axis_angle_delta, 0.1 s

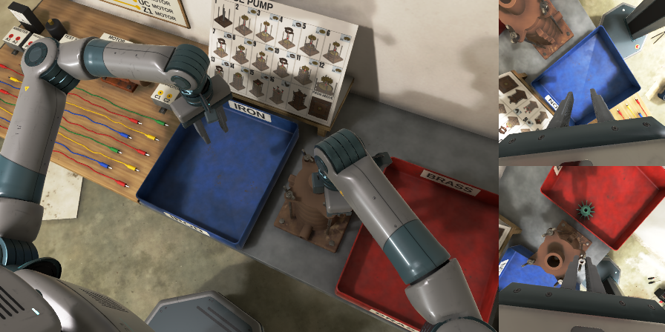R 574 -214 1076, 0 0 -100, -80 -60 0, 17. L 580 125 1088, 0 -1 -100, -94 35 -1, 42. Base. Camera 272 -333 1980, 28 33 -90, 57 -81 -12

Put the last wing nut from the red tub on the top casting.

right position: 0.1 0.0 -1.2; gripper: 0.0
left position: 0.0 0.0 0.0; rotation: 0.22 0.64 -0.74 0.1
base: 0.0 0.0 0.0
